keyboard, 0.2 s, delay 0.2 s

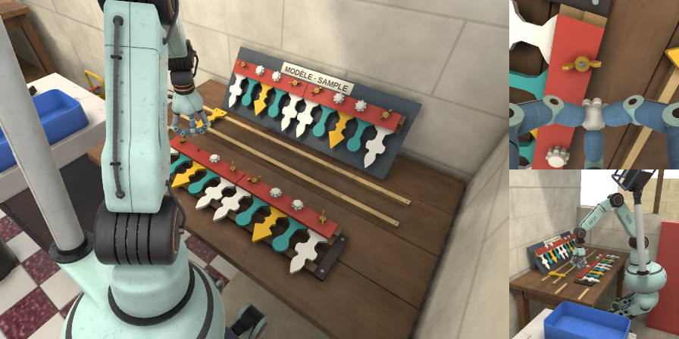R -207 591 753, -1 100 0, 78 1 63, 17, tips 0 -17 133, 15 8 133, -14 8 133. Base. Camera 676, -1 71 70, 100 2 0

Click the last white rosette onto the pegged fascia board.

> d9 f6 s13 q4 x15
